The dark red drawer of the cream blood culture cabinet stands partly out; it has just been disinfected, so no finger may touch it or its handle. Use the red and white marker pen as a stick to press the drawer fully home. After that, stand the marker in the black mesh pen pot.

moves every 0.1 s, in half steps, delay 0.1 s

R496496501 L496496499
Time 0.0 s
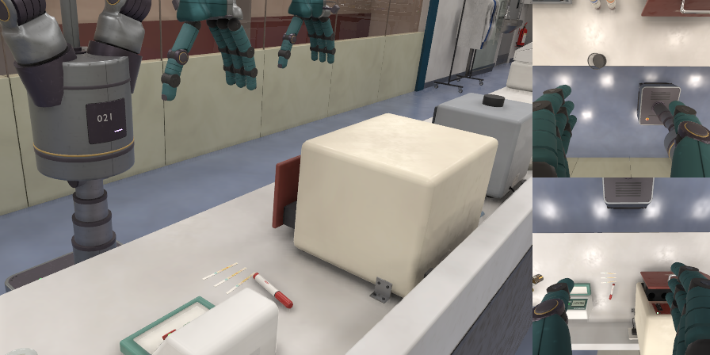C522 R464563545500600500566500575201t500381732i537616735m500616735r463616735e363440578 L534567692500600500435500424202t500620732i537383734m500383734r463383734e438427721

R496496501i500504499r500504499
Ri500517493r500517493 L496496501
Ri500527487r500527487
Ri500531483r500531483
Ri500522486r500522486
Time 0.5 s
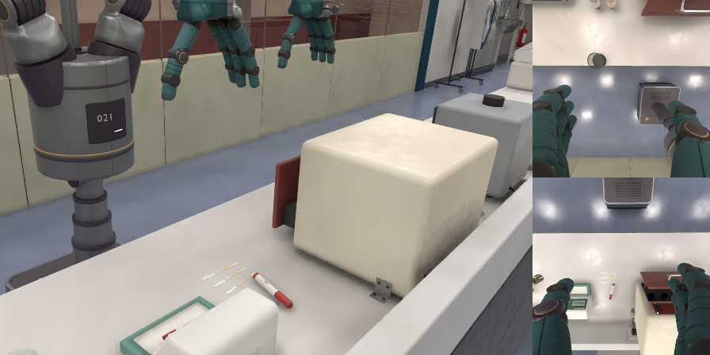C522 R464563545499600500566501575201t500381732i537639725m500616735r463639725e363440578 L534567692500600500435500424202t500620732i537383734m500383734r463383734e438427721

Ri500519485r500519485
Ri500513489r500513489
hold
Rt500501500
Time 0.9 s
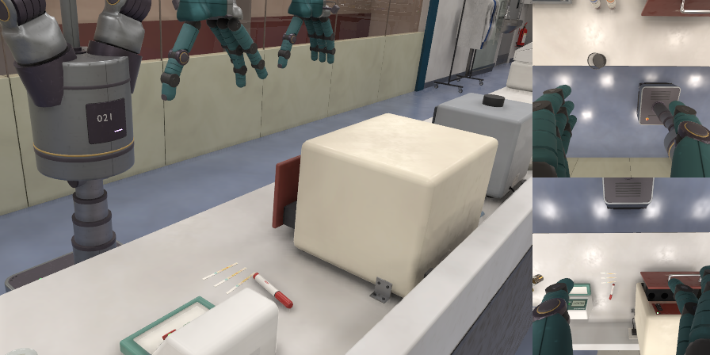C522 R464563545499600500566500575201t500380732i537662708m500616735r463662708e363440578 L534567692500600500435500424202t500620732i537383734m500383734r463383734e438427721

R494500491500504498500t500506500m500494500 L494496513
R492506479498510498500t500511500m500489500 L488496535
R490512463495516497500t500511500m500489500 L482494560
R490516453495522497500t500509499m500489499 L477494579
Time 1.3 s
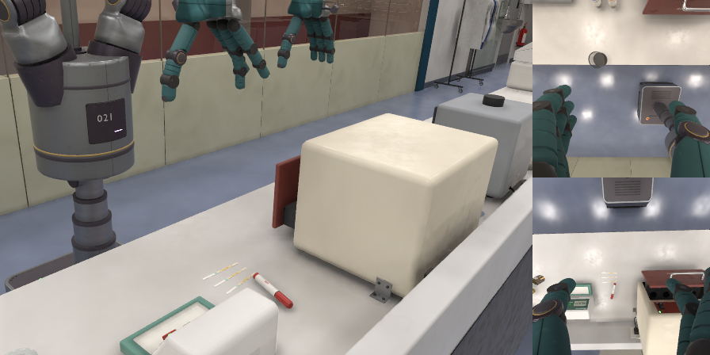C522 R464564542500600499569501572189t500389732i537664707m500607735r463664707e363441577 L533567697500600500435500424202t500620732i537383734m500383734r463383734e436426724

R494522440495528495500t500507499m500489499 L472494594
R498530431493532493500t500506500m500489500 L467496601
R508534428493532493500t500507500m500488500 L463496602
R513538425491532493500t500508500m500487500 L461496602
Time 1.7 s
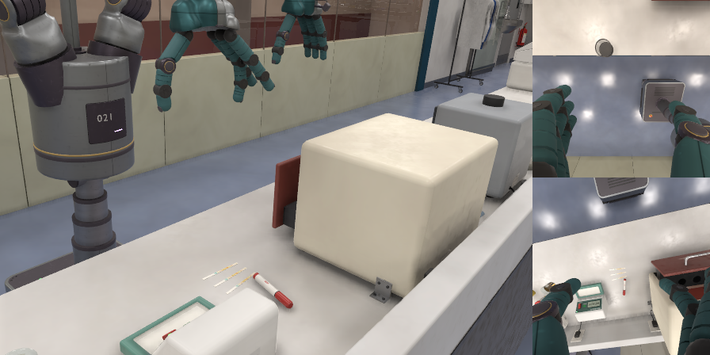C522 R464570530502600495583501556166t500398732i537664707m500593734r463664707e365445575 L527567716500600499435500424202t500620732i537383734m500383734r463383734e429423733

R520540428491532493500t500508500m500488500 L457496603
R525542431491530493500t500508500m500488500 L455496601
R533542433491528493500t500508499m500487500 L452494600
R538542437491526493500t500509499m500488500 L448496598
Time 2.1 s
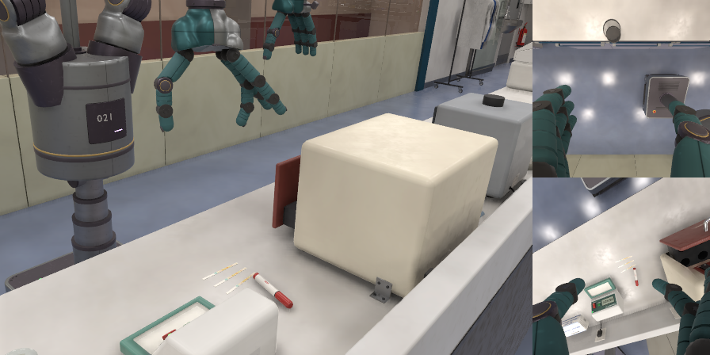C522 R470580513503599489595500532137t500409732i537664707m500575734r463664707e374454572 L517567740501600499435500424202t500620732i537383734m500383734r463383734e421421741

R541546442491524493500t500510500m500488500 L446496597
R543548446491522493500t500510500m500488500 L443496595
R548552451491520493500t500511500m500488500 L441494593
R551552455491520493500t500511500m500488500 L437496592
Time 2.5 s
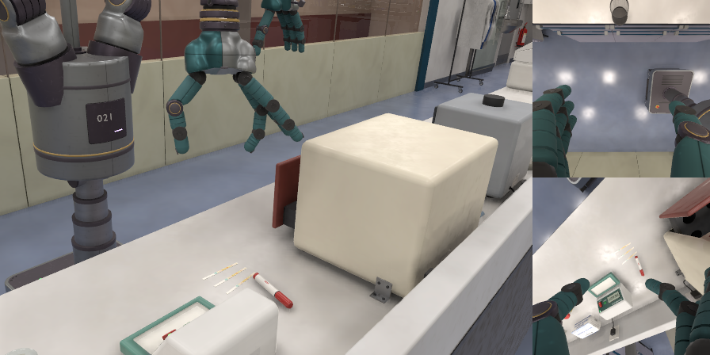C522 R480590501503599485599499515110t500421732i537664707m500560734r463664707e385469569 L506567760501600499435500424202t500620732i537383734m500383734r463383734e412419747

R552554463491518493500t500511500m500488498 L434496590
R553556468493514493500t500510500m500488491 L434496588
R552556473493510493500t500512500m500489485 L435496580
R545552480493508495500t500512500m500489480 L439496569
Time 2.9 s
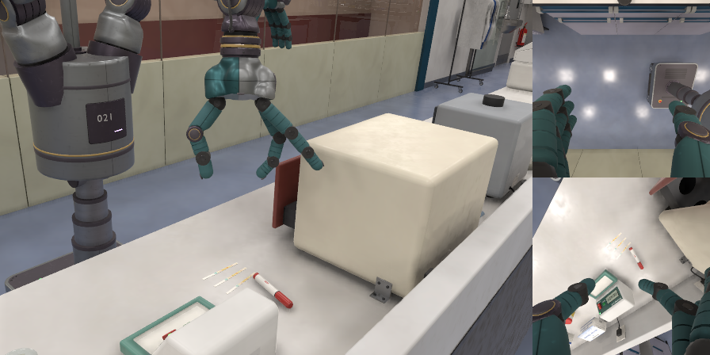C522 R490601495503598482600498504084t500432732i537664707m500545728r463664707e397489569 L494567776501600499435500424202t500620732i537383734m500383734r463383734e403417752

R538544487t500512500m500496490 L449496556
R532534495495502497500t500512499m500497493 L461496543
R520520497t500512492m500499497 L474496527
R508508499t500512486 L488496510
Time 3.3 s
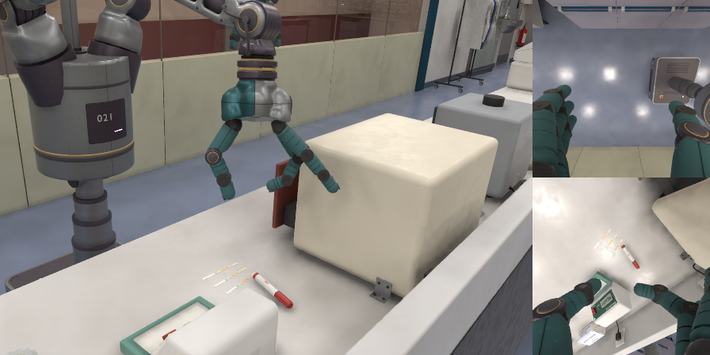C522 R498610493503598481600497500062t500446731i537664707m500536712r463664707e403504570 L485567787501600499435500424202t500620732i537383734m500383734r463383734e398417753

R500498498t500511481 L494496501
Rt500510489m500498499
Rt500506502i500494505m500492496r500494505
Rt500498500i500501500m500501500r500501500
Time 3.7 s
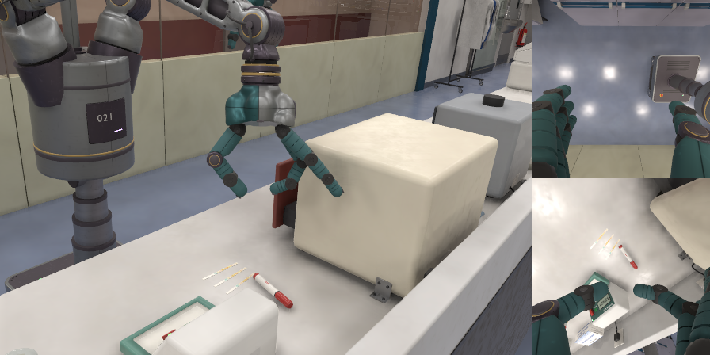C522 R498610493503598479600497501044t500462713i537664707m500535710r463664707e403503570 L484567788500600500435500424202t500620732i537383734m500383734r463383734e398417753

R496496501500500498500t500499493m500503501
R494494501t500499497i500501500m500499500r500501500 L496494499
R492492499t500497500i500501499m500501500r500501499 L494492499
Rt500499500m500500501
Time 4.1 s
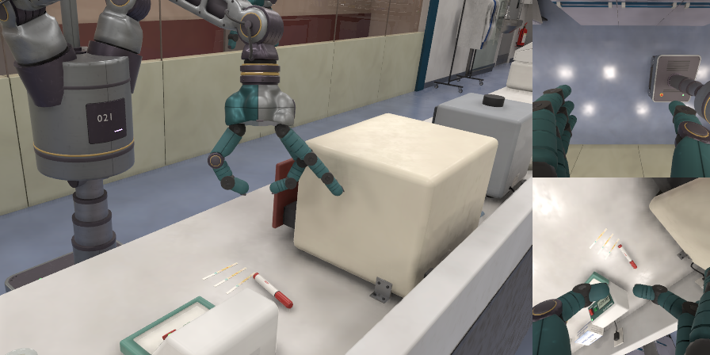C522 R498610493504598479600496501044t500461711i537663708m500533710r463663708e402501570 L484566788500600500435500424202t500620732i537383734m500383734r463383734e398416753

Rt500501497i500503497m500503501r500503497 L496496499
hold
Rm500501500
R496500501 L498498500
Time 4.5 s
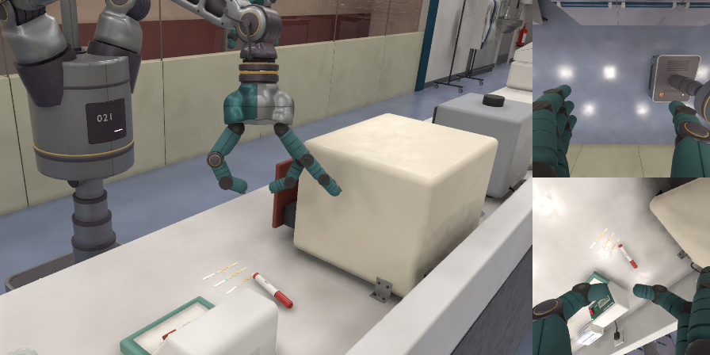C522 R498610493504598479600496501046t500462708i537662709m500536711r463662709e402501569 L484566788500600500435500424202t500620732i537383734m500383734r463383734e398416753

R494506501e504526501 L496506501e506512499
R494518501e504538501 L496518499e504524499
R496534501e504552501 L496532499e504538499
R498542500e504558501 L496542501e508542497
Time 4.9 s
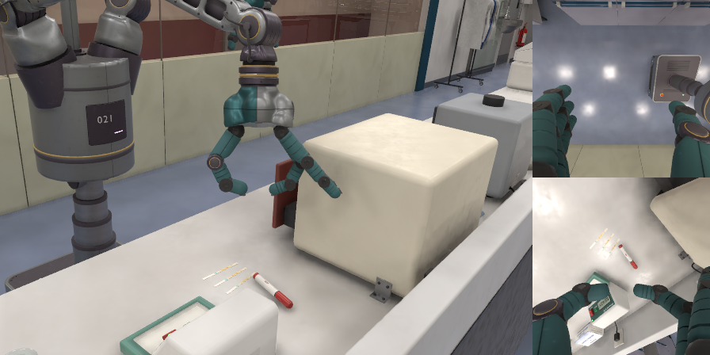C522 R498614493504598479600496501045t500462708i537662709m500536711r463662709e402505570 L484571788500600500435500424202t500620732i537383734m500383734r463383734e398421753

R496552501e506564501 L496552501e513546496
R496550501e504560501 L496550499e511546496
R496546501e504560499 L496544501e510546496
R496540501e504558499 L496540501e506544497
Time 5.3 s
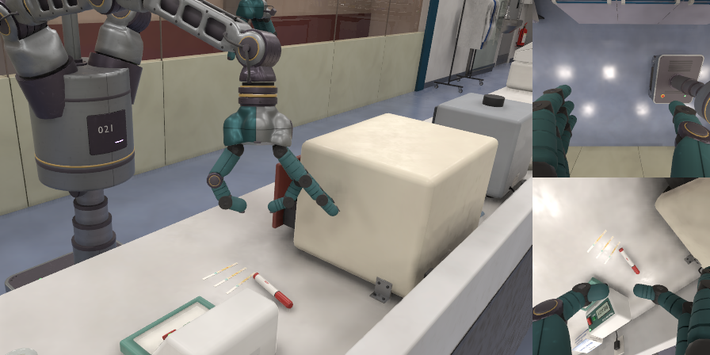C522 R498624493504598479600496501045t500462708i537662709m500536711r463662709e402516569 L484581787499600500435500424202t500620732i537383734m500383734r463383734e399430753

R494540501e504558501 L496540501e506544499
R496536501e504556501 L498536498e504544499
R498538500e504556501 L498536500e506544497
R496538501e504556501 L498538500e508544497
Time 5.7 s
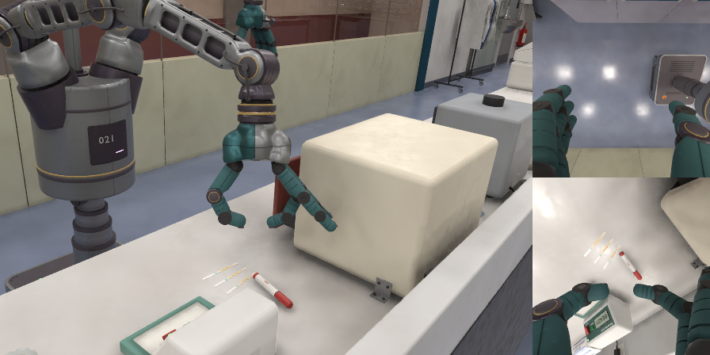C522 R498633493504598479600496501045t500462708i537662709m500536711r463662709e402525570 L484589787500600500435500424202t500620732i537383734m500383734r463383734e399439753

R496542501e504558499 L496542501e508544499
R496538501e504556499 L496540501e506544499
R496540501e504558501 L496540501e506544497
R496540501e504558501 L498538498e506544497
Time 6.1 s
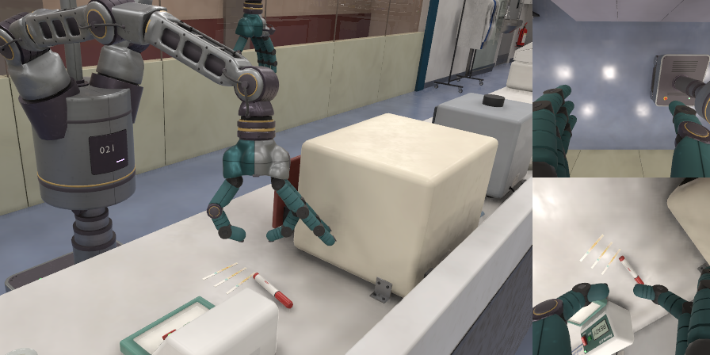C522 R498642493504598479600496501045t500462708i537662709m500536711r463662709e402534570 L484599788500600500435500424202t500620732i537383734m500383734r463383734e399449753

R496540501e504558499 L498538498e506544497
R496538501e504556499 L498538500e506544497
R496536501e504556501 L496536501e504544497
R496528501e502552502 L496528501e498544500
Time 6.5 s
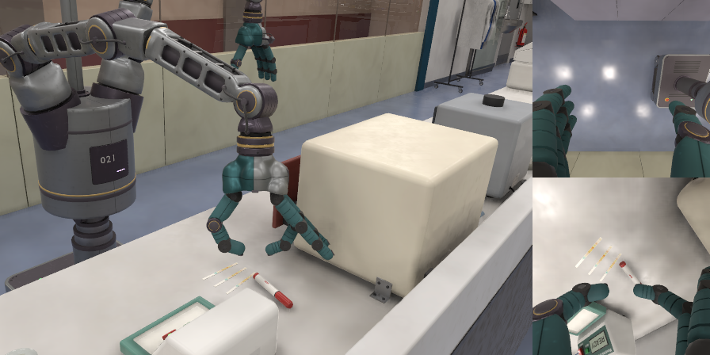C522 R498652493504598479600496501045t500462708i537662709m500536711r463662709e402543570 L484609788500600500435500424202t500620732i537383734m500383734r463383734e399458753

R496516501e502540502 L496516501e498530500
L496506499
hold
hold
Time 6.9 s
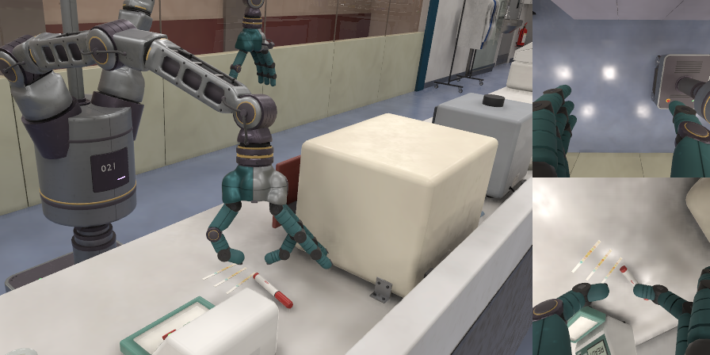C522 R498654493504598479600496501045t500462708i537662709m500536711r463662709e402546570 L484611788500600500435500424202t500620732i537383734m500383734r463383734e397461753

hold
hold
R496498501t500501500i500502498r500502498
R498502500t500503499i500501499m500497499r500501499
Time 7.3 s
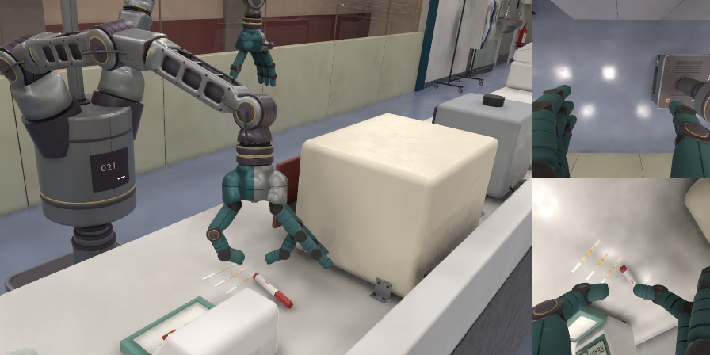C522 R498655493504598479600496501045t500462708i537662709m500536711r463662709e402546570 L484611788500600500435500424202t500620732i537383734m500383734r463383734e398461753

R502506500500498500500t500501500i500503498m500499500r500503498
R502508500t500502499i500502498m500497499r500502498
R502508502500498500500t500501500i500503497m500500501r500503497
R502508500
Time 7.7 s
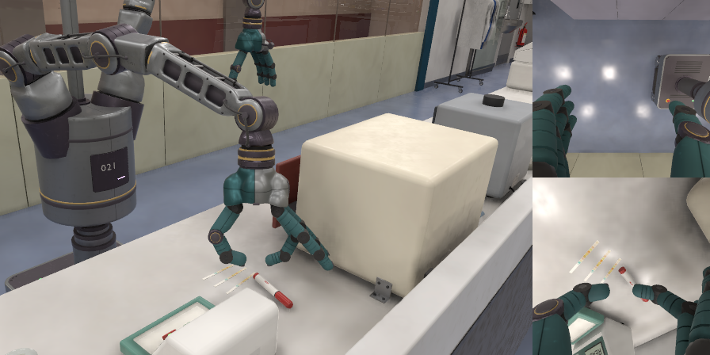C522 R499657493504598480600496502041t500464708i537663708m500533710r463663708e403550570 L484611787500600500435500424202t500620732i537383734m500383734r463383734e398461753

R502506500500498498500
R502508500
R502508500500498500500
R502508500500498500500
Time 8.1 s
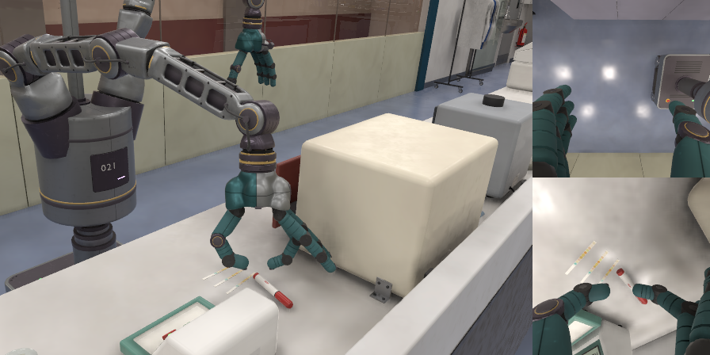C522 R500659493504598480600496503042t500464708i537664707m500534711r463664707e404553570 L484611788500600500435500424202t500620732i537383734m500383734r463383734e398461753

R502508500
R500508500500498500500
R500508500
R502506498498498498500
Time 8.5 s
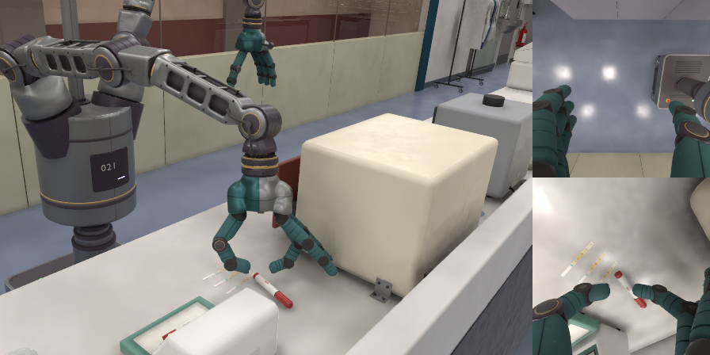C522 R502661492504598480600496505042t500464708i537664707m500534711r463664707e405559570 L484611788500600500435500424202t500620732i537383734m500383734r463383734e398461753

R502508500498498498500
R500506502
R498508502500498500500
R498506500
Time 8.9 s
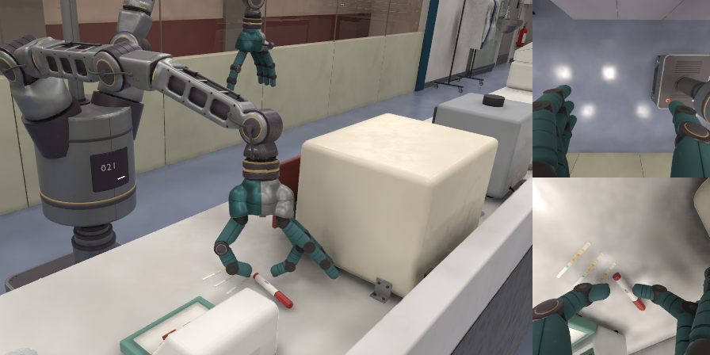C522 R502663492505598479600496506042t500464708i537664707m500534711r463664707e405560570 L484611788500600500435500424202t500620732i537383734m500383734r463383734e398461753

R496508501
R496508501
R496508501
R496508501
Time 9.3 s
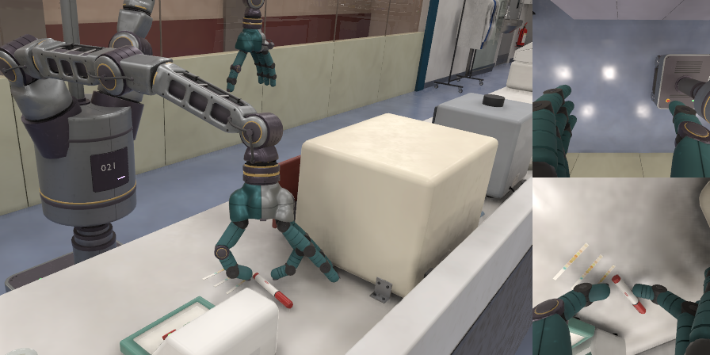C522 R503666492505598479600496506042t500464708i537664707m500534711r463664707e406563570 L484611788500600500435500424202t500620732i537383734m500383734r463383734e398461753

R496506501
R494504501
R494502501
R494502503
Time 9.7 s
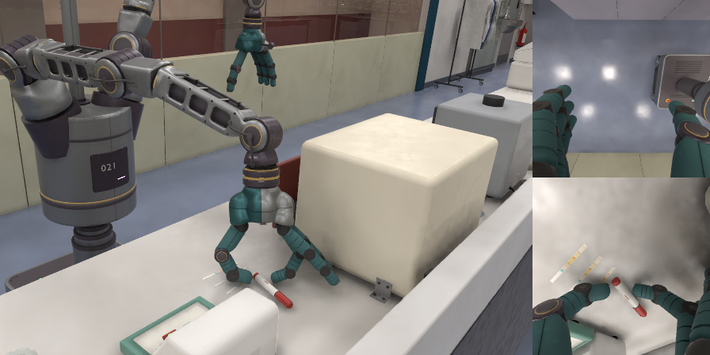C522 R503668492505598479600496506042t500464708i537664707m500534711r463664707e406564570 L484611788500600500435500424202t500620732i537383734m500383734r463383734e398461753

R496502503
R496496501t500499500
hold
hold
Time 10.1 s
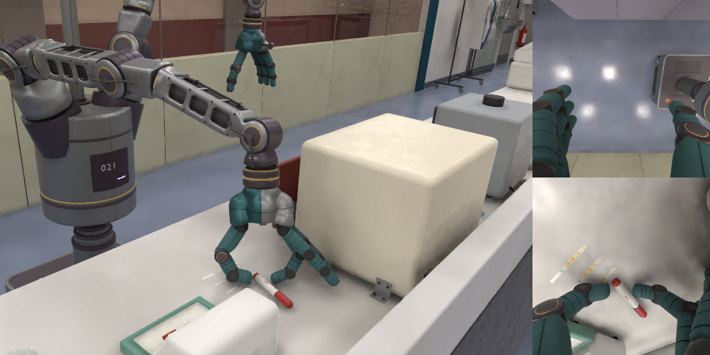C522 R503668492505598479600496506042t500464708i537664707m500534711r463664707e406565570 L484611788500600500435500424202t500620732i537383734m500383734r463383734e398462753

hold
R494496503
hold
Rt500504500m500495499
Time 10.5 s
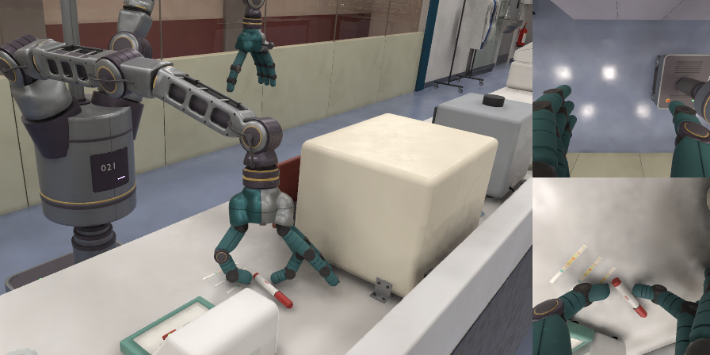C522 R503668492505598479600496506042t500463708i537664707m500534711r463664707e406564570 L484611788500600500435500424202t500620732i537383734m500383734r463383734e398461753

R496498501t500505500
Rm500495500
Rt500503500m500495500
Rt500503500m500495500
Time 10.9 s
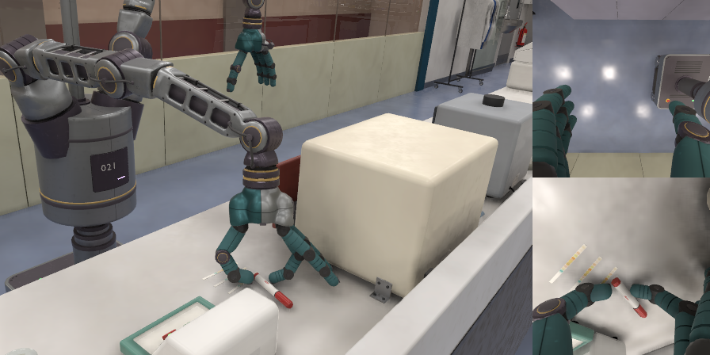C522 R503668492505598479600496506030t500468708i537664707m500527711r463664707e406565570 L484611788500600500435500424202t500620732i537383734m500383734r463383734e398461753

Rm500495500
Rt500503500m500495500
Rt500503500m500495500
Rt500504500m500495500
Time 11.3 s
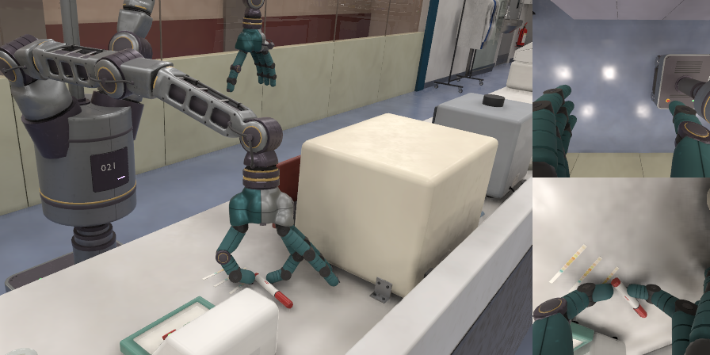C522 R503668492505598479600496506021t500472708i537664707m500521711r463664707e406565570 L484611788500600500435500424202t500620732i537383734m500383734r463383734e398461753

Rt500504500m500495500
Rt500504500m500495500
Rt500504500m500495500
Rt500500499m500499499
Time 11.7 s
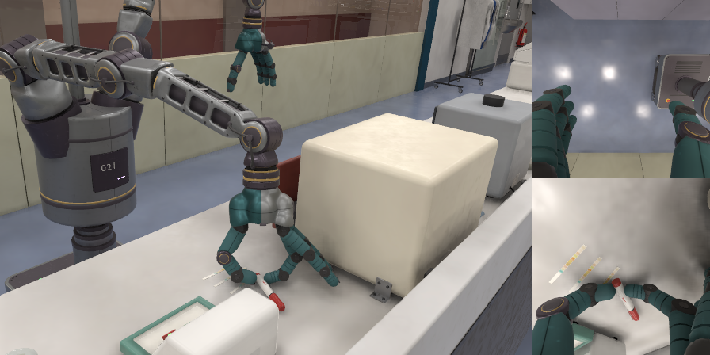C522 R503668492505598479600496506014t500475708i537664707m500517711r463664707e406565570 L484611788500600500435500424202t500620732i537383734m500383734r463383734e398461753

Rt500501498i500495505m500497497r500495505
Rt500502498i500490508m500495496r500490508
R495498505i500490508r500490508
Rt500504499i500490508m500495499r500490508
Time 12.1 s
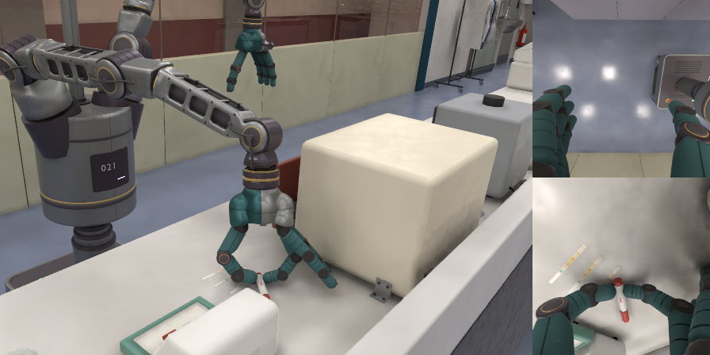C522 R503668492505598479600496506010t500476707i537657713m500515709r463655714e406564570 L484611788500600500435500424202t500620732i537383734m500383734r463383734e398462753

Ri500490508r500490507
Rt500504499i500490507r500489507
Rt500504499i500490507m500495498r500489507
Rt500505498i500489507m500493497r500489507
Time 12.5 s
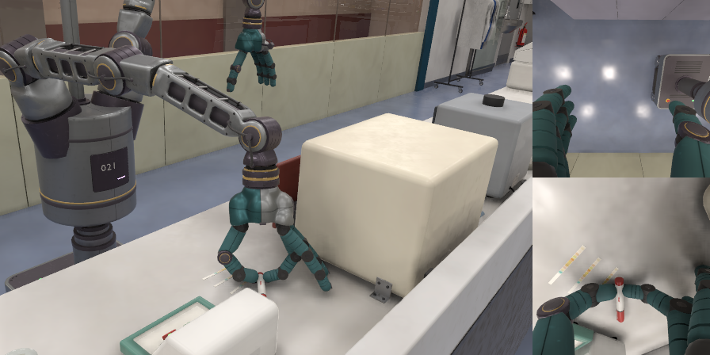C522 R503668492506598480600495506008t500477707i537651717m500514710r463642723e405562570 L484611788500600500435500424202t500620732i537383734m500383734r463383734e398461753

R488496502t500507497i500489507m500488494r500489506
R484488501t500510495m500485491r500492504
R476476500500498502500i500489507m500484491r500494503
R468466501502496500500t500511495i500489507m500483491r500493503
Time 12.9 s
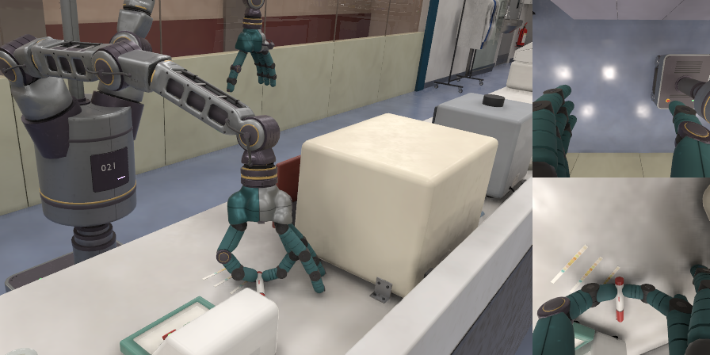C522 R500665492507598480600495507008t500478707i537641724m500514710r463630730e404556569 L484611787500600500435500424202t500620732i537383734m500383734r463383734e398462753

R459460507503494495500i500489506
R451456512505492493500i500489506r500496502
R443456520507490491500i500490505r500498501e444394483
R436458527510488490500i500492504e442398492
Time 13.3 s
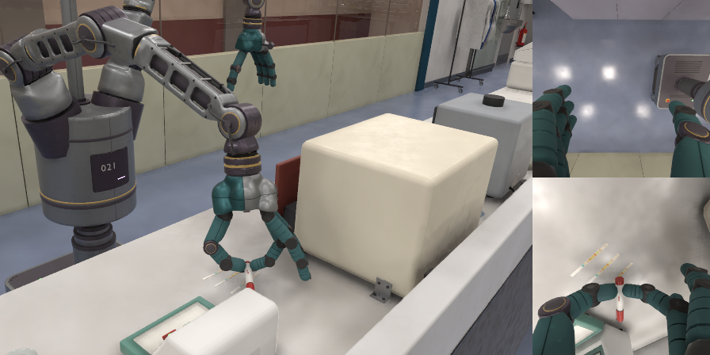C522 R492659494512598482599490512007t500478708i537629730m500514711r463625732e393532566 L484611788499600500435500424202t500620732i537383734m500383734r463383734e398462753

R427460537512484488500e434400491
R419460546516482485500e411404479
R412462556517480481500
R416464565519478479500
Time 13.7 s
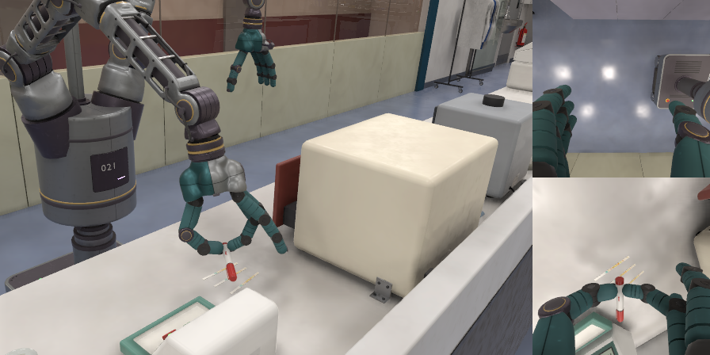C522 R477651504526596491594477523007t500478708i537625732m500514711r463625732e374508563 L484611787499600500435499424202t500620732i537383734m500383734r463383734e398461753

R426468576521476478500
R437472584521474478500
R449474590523472478500
R462478596523472478500
